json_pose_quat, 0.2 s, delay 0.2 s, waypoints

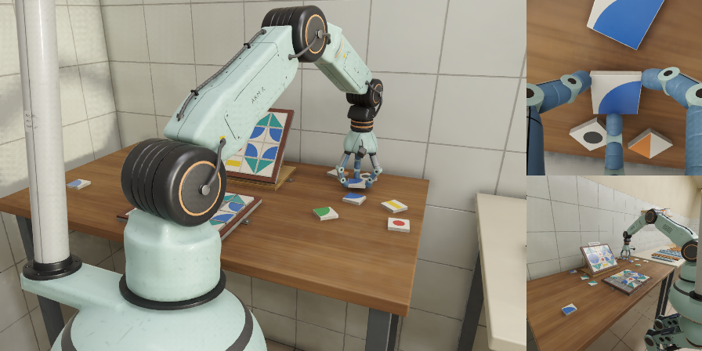R 583 -167 31, 2 0 -100, 29 96 1, 51, tips 0 -32 147, 31 19 147, -28 16 147. Base. Camera -494 -351 471, 85 38 -37, 40 -92 -1
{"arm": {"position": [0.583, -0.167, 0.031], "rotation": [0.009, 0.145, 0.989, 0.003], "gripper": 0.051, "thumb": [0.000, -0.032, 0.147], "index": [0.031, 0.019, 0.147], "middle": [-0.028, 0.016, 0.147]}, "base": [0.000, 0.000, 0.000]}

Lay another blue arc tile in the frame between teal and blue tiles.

{"arm": {"position": [0.506, -0.092, 0.054], "rotation": [0.008, 0.006, 1.000, 0.002], "gripper": 0.037, "thumb": [0.000, -0.027, 0.145], "index": [0.025, 0.014, 0.145], "middle": [-0.021, 0.012, 0.145]}}
